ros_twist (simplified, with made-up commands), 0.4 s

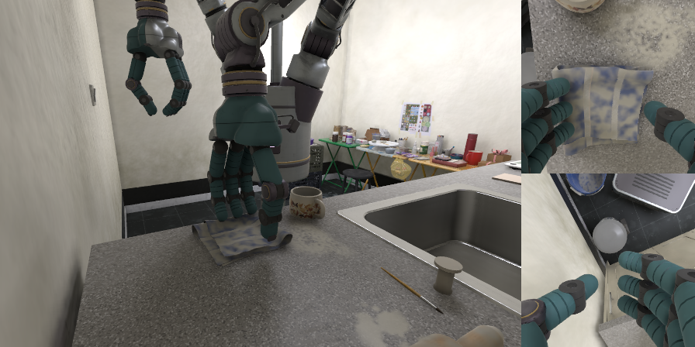R 552 -198 252, 1 0 -100, -35 94 0, 28, tips 0 -29 232, 37 27 234, 0 27 234, -37 27 234. L 785 179 51, 6 6 -100, 65 75 8, 105, tips 0 68 232, 37 -66 235, 0 -65 235, -37 -66 235. Camera 1263 363 288, -91 -31 -28, -32 95 0

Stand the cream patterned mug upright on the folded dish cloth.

right_twist: {linear: {x: -0.001, y: -0.001, z: 0.000}, angular: {x: 0.00, y: 0.00, z: 0.00}}
right_gripper: {position: 0.028}
right_thumb: {thumb_x: 0.000, thumb_y: 0.000, thumb_z: 0.000}
right_index: {index_x: 0.000, index_y: 0.000, index_z: 0.000}
right_middle: {middle_x: 0.000, middle_y: 0.000, middle_z: 0.000}
right_ring: {ring_x: 0.000, ring_y: 0.000, ring_z: 0.000}
left_twist: {linear: {x: -0.040, y: 0.022, z: 0.115}, angular: {x: -0.04, y: 0.02, z: 0.32}}
left_gripper: {position: 0.105}
left_thumb: {thumb_x: 0.000, thumb_y: 0.000, thumb_z: 0.000}
left_index: {index_x: 0.000, index_y: 0.000, index_z: 0.000}
left_middle: {middle_x: 0.000, middle_y: 0.000, middle_z: 0.000}
left_ring: {ring_x: 0.000, ring_y: 0.000, ring_z: 0.000}
